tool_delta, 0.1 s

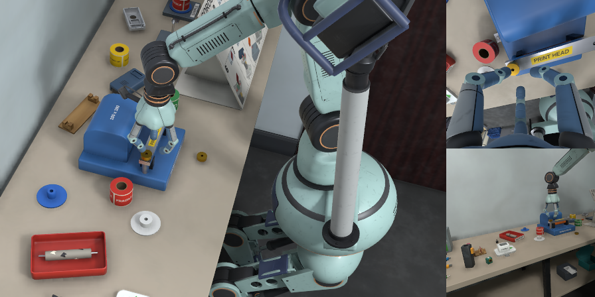R -5 1222 1128, 0 100 0, 87 0 50, 38, tips 0 -27 147, 23 13 146, -23 14 147. Camera 1354, 10 73 68, 99 -13 0

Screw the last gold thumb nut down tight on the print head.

R502533496500500458499t500500500i500499500m500500500
